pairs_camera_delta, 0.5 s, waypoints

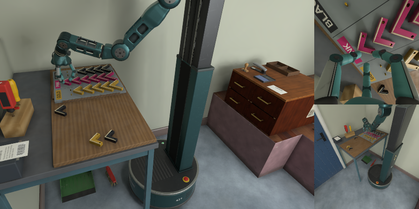R -515 -142 1173, -7 83 55, 81 36 -45, 32, tips 0 -24 152, 22 13 152, -21 12 152. Base. Camera 1487, 6 -83 -55

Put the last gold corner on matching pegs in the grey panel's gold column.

position x=+102 y=+99 z=-139 rotation rx=+0.0 ry=+0.0 rz=-0.1 thumb thumb_x=+0 thumb_y=+0 thumb_z=+0 index index_x=+0 index_y=-1 index_z=+0 middle middle_x=+0 middle_y=+0 middle_z=+0 | base forward=+0 left=+0 turn_left=+0.0
